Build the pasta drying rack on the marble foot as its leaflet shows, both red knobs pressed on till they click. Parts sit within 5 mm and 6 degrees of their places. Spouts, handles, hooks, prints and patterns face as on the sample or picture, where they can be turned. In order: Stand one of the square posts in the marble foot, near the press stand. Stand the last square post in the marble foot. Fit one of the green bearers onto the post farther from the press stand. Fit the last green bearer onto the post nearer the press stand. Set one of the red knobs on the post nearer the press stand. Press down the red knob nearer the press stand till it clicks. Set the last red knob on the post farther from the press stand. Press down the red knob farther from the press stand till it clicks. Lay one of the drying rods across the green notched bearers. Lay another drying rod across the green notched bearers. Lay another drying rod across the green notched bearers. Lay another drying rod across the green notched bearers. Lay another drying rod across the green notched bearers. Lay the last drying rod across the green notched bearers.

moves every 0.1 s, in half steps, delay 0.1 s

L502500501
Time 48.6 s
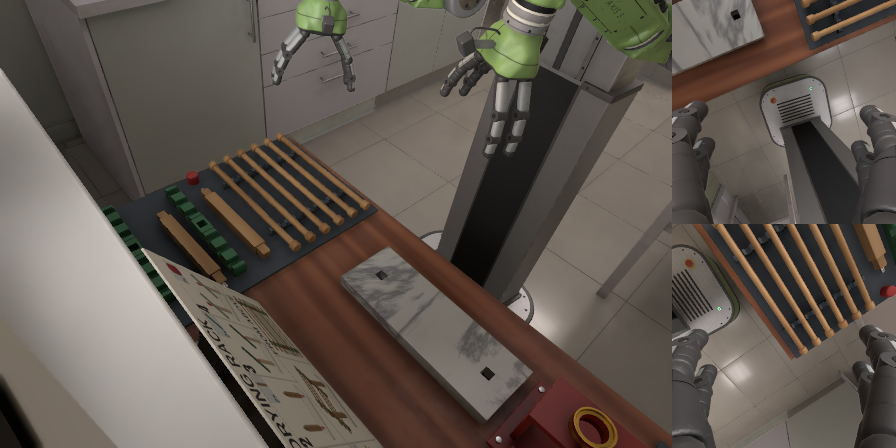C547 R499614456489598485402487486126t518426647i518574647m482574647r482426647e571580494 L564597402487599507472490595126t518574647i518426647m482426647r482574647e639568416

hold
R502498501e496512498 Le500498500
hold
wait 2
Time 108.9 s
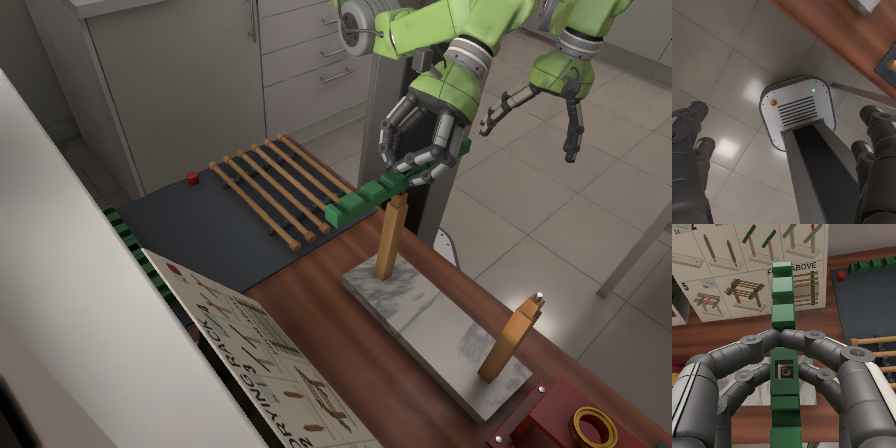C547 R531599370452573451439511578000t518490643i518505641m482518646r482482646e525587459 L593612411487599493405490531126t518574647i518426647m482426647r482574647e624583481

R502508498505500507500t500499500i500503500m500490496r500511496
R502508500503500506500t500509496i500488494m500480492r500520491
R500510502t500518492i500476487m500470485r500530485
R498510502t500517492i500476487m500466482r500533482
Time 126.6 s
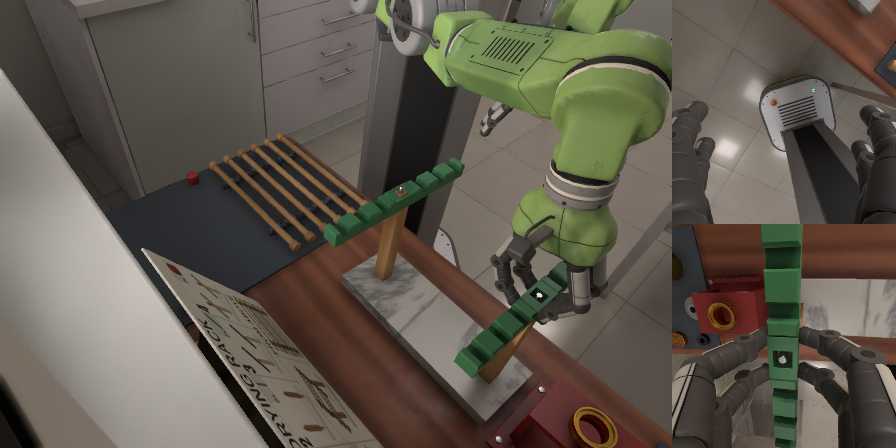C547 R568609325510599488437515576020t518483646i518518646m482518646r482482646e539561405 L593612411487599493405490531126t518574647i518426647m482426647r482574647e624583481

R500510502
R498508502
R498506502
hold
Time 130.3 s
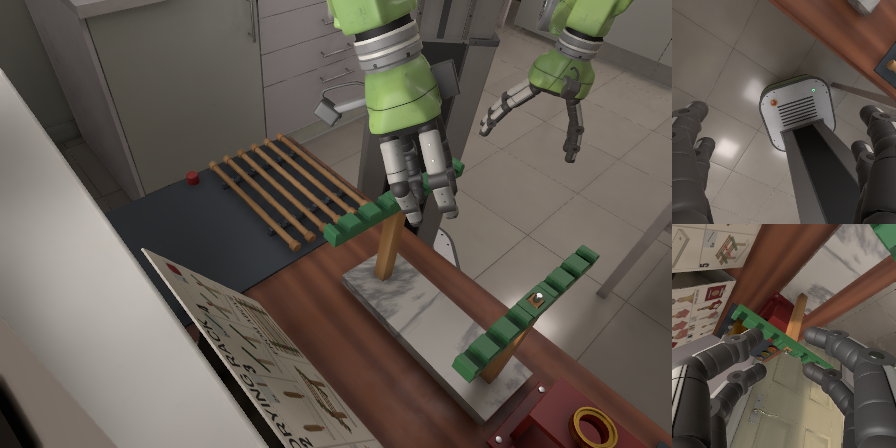C547 R533584339539586468526523594034t518475646i518525647m482525647r482475646e517561428 L593612411487599493405490531126t518574647i518426647m482426647r482574647e624583481

R458510516512530482500
R460512516514530482500
R462512516513530480500
R462512516514530482500
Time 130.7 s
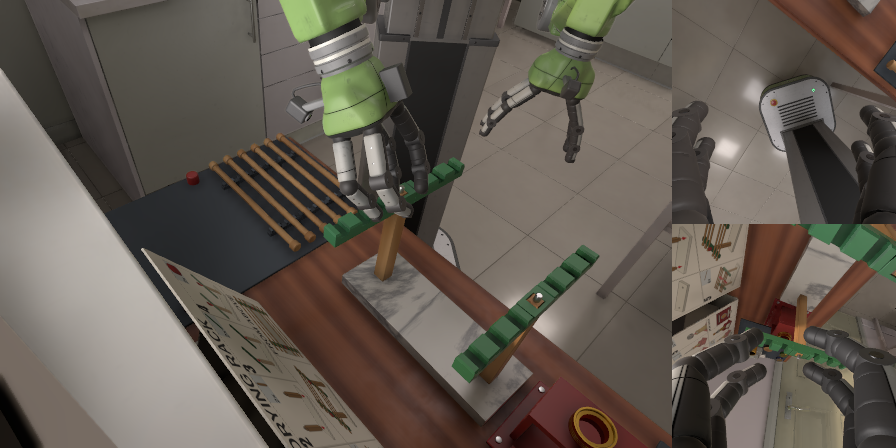C547 R524586342543584467549509587034t518475646i518525647m482525647r482475646e513562432 L593612411487599493405490531126t518574647i518426647m482426647r482574647e624583481

R464512515514530482500
R466512515514530482500
R466514517513530480500
R466514517513530480500
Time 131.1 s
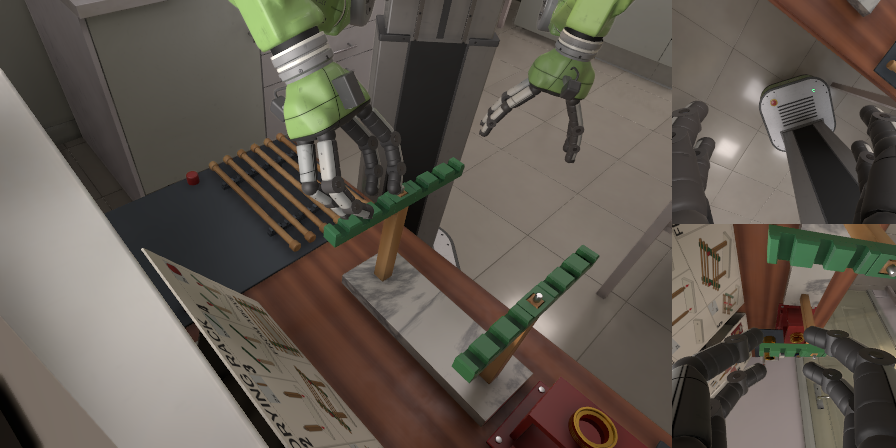C547 R516589345547581465567493574034t518475646i518525647m482525647r482475646e510564435 L593612411487599493405490531126t518574647i518426647m482426647r482574647e624583481

R466516515515530480500
R468514515515530480500
R468514515514530482500
R470514516514528482500
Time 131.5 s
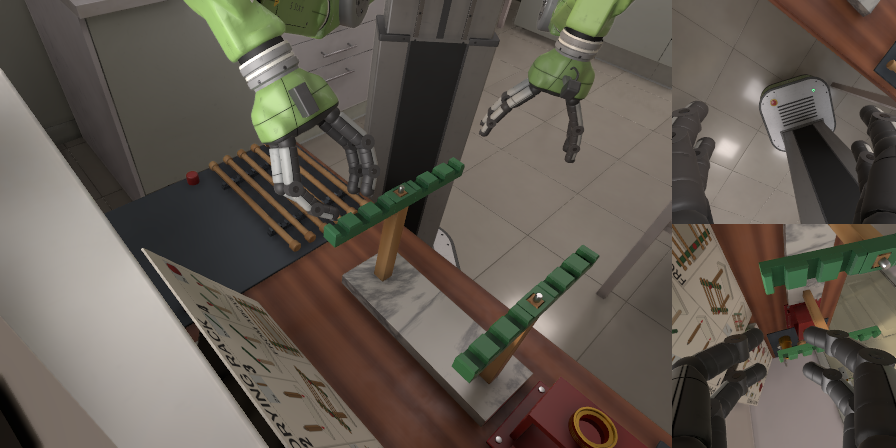C547 R509593348551577462579474555034t518475646i518525647m482525647r482475646e508566438 L593612411488599493405490531126t518574647i518426647m482426647r482574647e624583481

R470514516515528480500
R470516516515528478500
R470516516513530480500
R470514516513530480500
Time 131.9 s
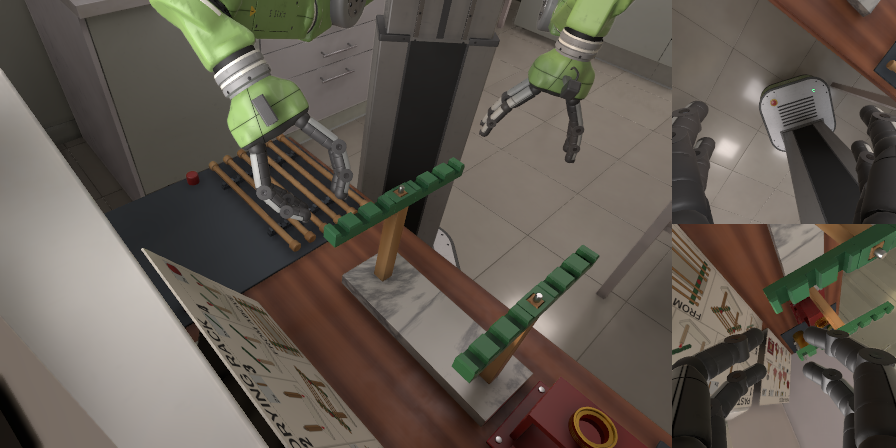C547 R502596351554573459584457534034t518475646i518525647m482525647r482475646e506567441 L593612411487599493405490531126t518574647i518426647m482426647r482574647e624583481

R478510513512522484500
hold
hold
R502498502500500500500
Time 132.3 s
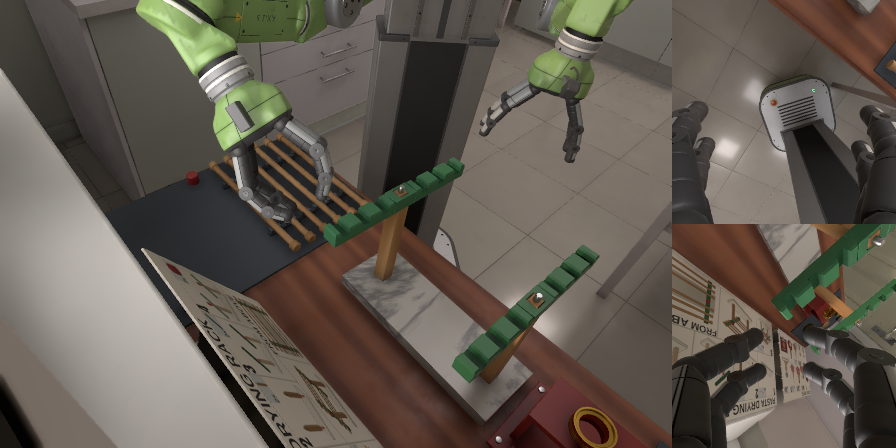C547 R498598352556571457583448520034t518475646i518525647m482525647r482475646e505568443 L593612411488599493405490531126t518574647i518426647m482426647r482574647e624583481

hold
R495502505503506495500e498510500
R483510510508518487500
R474514514511526480500
R472514516513528478500
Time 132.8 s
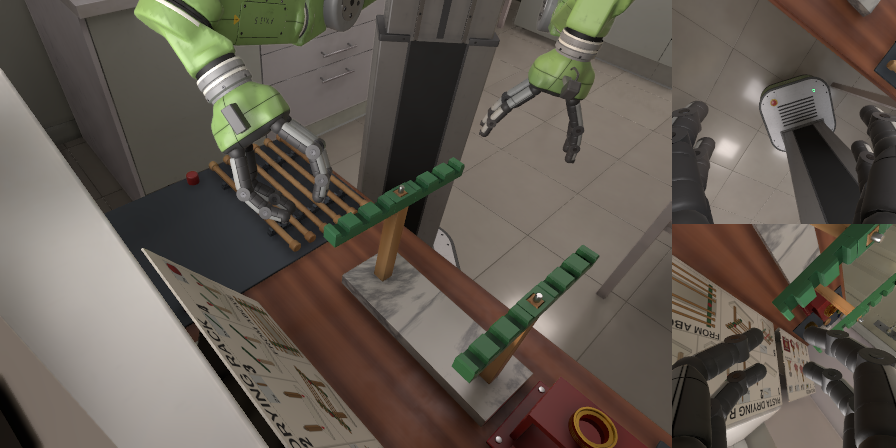C547 R497599353556570456581443514034t518475646i518525647m482525647r482475646e504569443 L593612411487599493405490531126t518574647i518426647m482426647r482574647e624583481

R472516516515528478500
R474516516515528478500
R474516514513528478500
R474516514513528476500
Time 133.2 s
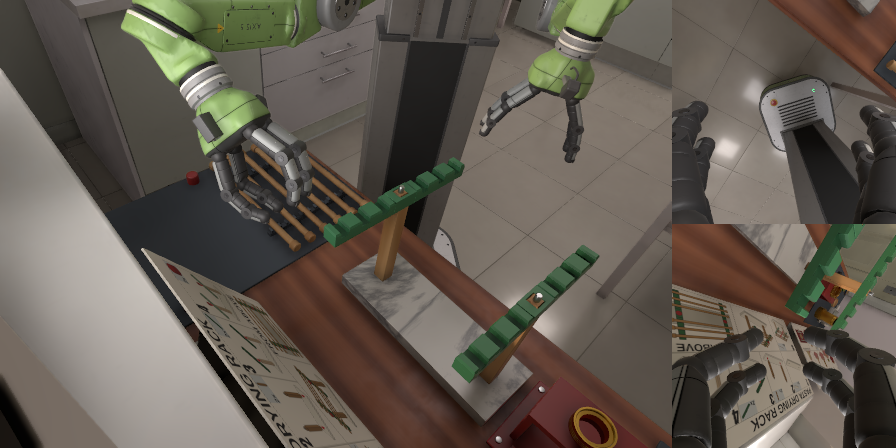C547 R491602356558565451571430491034t518475646i518525647m482525647r482475646e503570446 L593612411488599493405490531126t518574647i518426647m482426647r482574647e624583481

R474516516515526476500
R476516516515526478500
R476514516513528478500
R476516516513528476500
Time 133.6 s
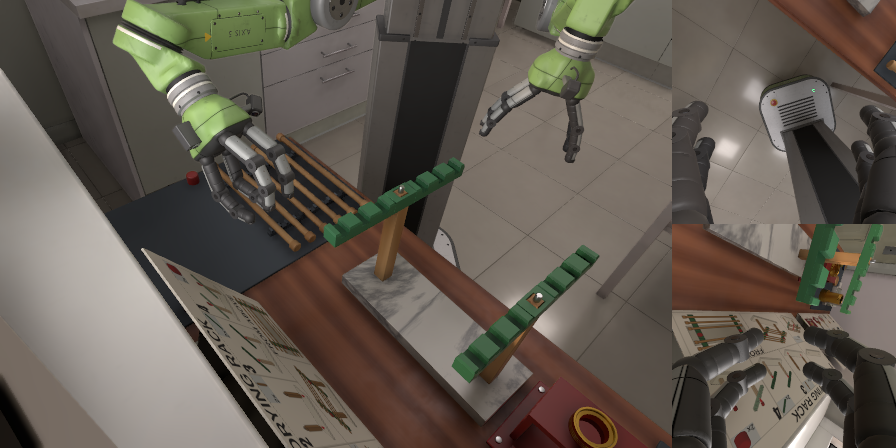C547 R485606358558561446554421470034t518475646i518525647m482525647r482475646e502570448 L593612411488599493405490531126t518574647i518426647m482426647r482574647e624583481

R476516514513526476500
R476516514513526476500
R476516514515526476500
R476518514515526476500
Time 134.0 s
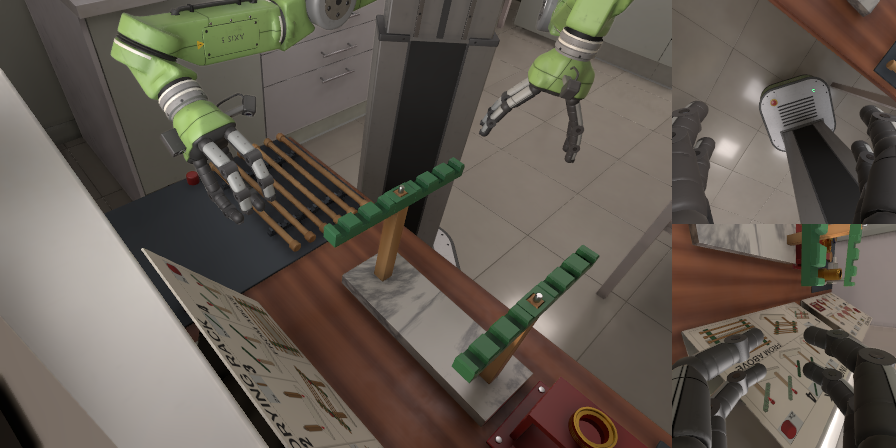C547 R480609361558556441535417456034t518475646i518525647m482525647r482475646e501571450 L593612411488599493405490531126t518574647i518426647m482426647r482574647e624583481

R476518514513526476500
R478518515513526476500
R478516513512526474500
R478516513512526474500
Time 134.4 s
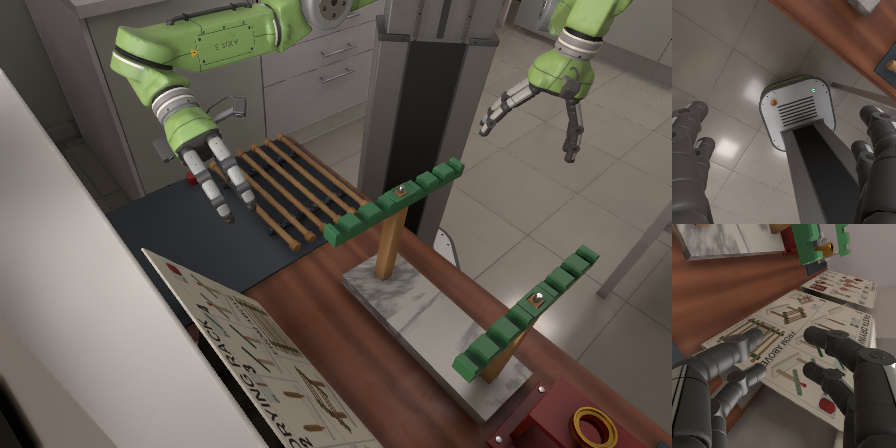C547 R474613363555552435507419442034t518475646i518525647m482525647r482475646e500572451 L593612411488599493405490531126t518574647i518426647m482426647r482574647e624583481

R477518511513526476500
R477520511513526476500
R477520511512526474500
R477520511512526474500
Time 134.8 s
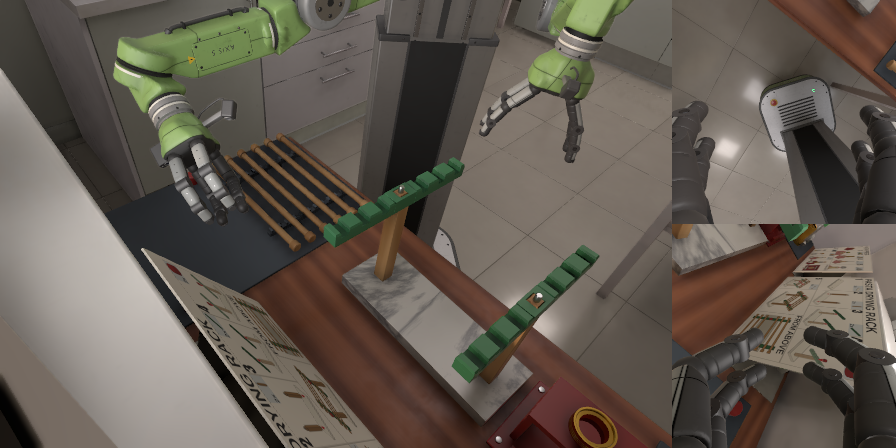C547 R470617365552548430483425436034t518475646i518525647m482525647r482475646e499572452 L593612411488599493405490531126t518574647i518426647m482426647r482574647e624583481

R479522511512524474500
R479522511512524474500
R479522509512526474500
R479522507515526476500
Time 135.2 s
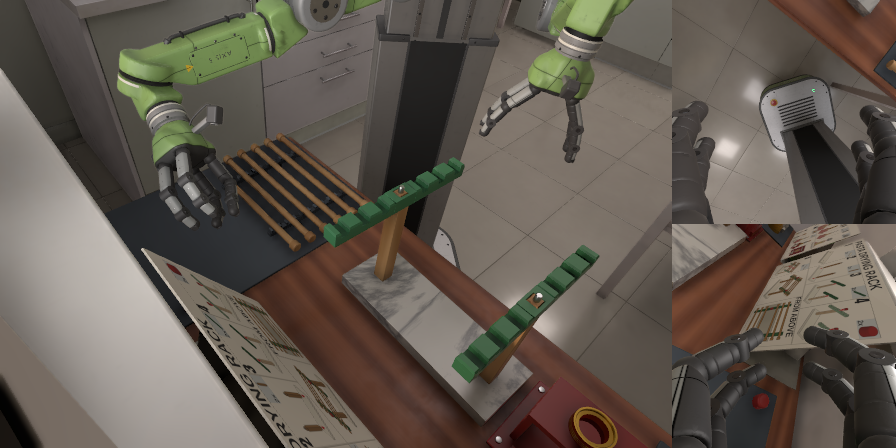C547 R464622367548545424454439435034t518475646i518525647m482525647r482475646e498573453 L593612411488599493405490531126t518574647i518426647m482426647r482574647e624583481

R480522505515524476500
R480524503514524474500
R480526501514526474500
R480526499515526476500
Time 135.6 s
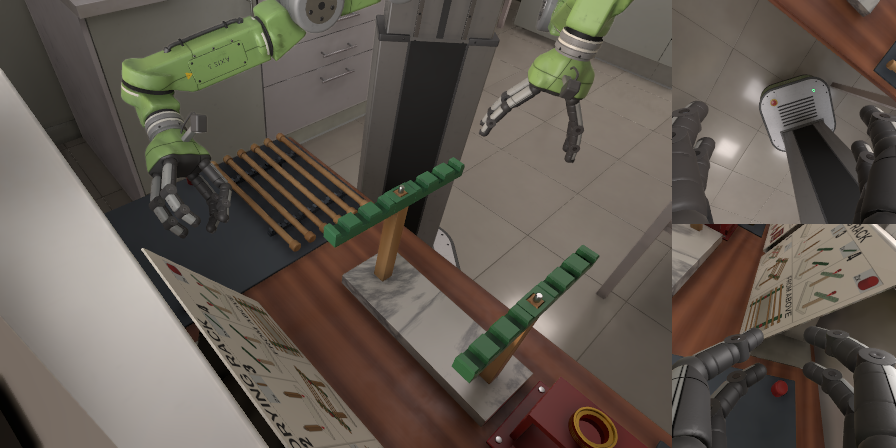C547 R459627368542544421433457440034t518475646i518525647m482525647r482475646e496574453 L593612411488599493405490531126t518574647i518426647m482426647r482574647e624583481

R481528495515524476500
R482530490517524475500
R483530482519524477500
R486532474522524481500
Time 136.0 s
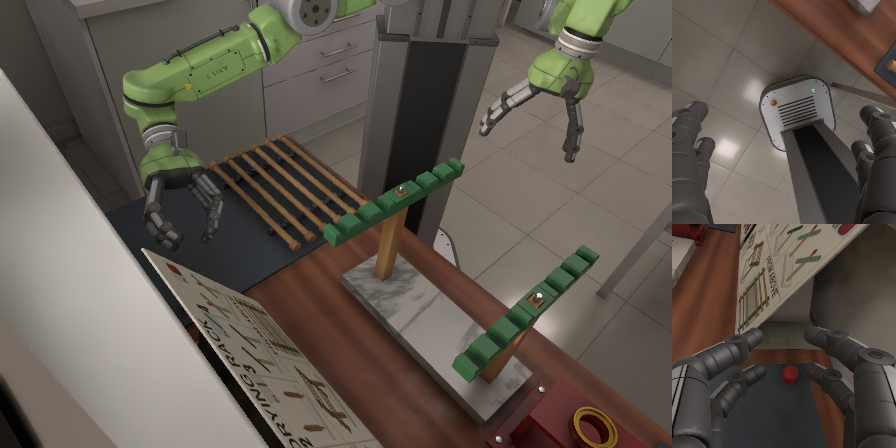C547 R455634367536546419416478450034t518475646i518525647m482525647r482475646e494575452 L593612411488599493405490531126t518574647i518426647m482426647r482574647e624583481

R489530465522524483500
R492526459520520487500
R495524464517516492500
R497522478510510497500
